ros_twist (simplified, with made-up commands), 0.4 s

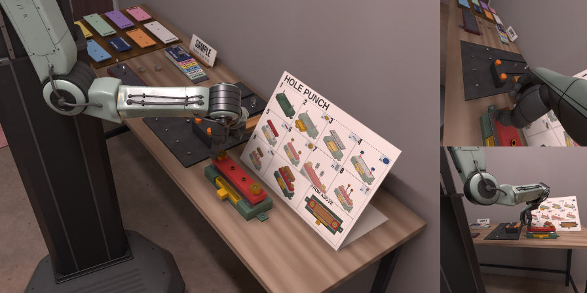R 167 405 74, 0 -2 -100, -81 58 -1, 48, tips 41 20 149, 31 86 150, 8 87 150, -13 48 80. Base. Camera 1074 6 921, -70 30 -65, 39 92 0

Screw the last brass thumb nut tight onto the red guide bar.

twist: {linear: {x: 0.005, y: 0.000, z: 0.000}, angular: {x: 0.00, y: 0.00, z: 0.00}}
gripper: {position: 0.029}
thumb: {thumb_x: -0.028, thumb_y: 0.017, thumb_z: -0.007}
index: {index_x: 0.000, index_y: 0.000, index_z: 0.000}
middle: {middle_x: 0.000, middle_y: 0.000, middle_z: 0.000}
ring: {ring_x: 0.000, ring_y: 0.000, ring_z: 0.000}
cmd_vel: {linear: {x: 0.000, y: 0.000}, angular: {z: 0.000}}
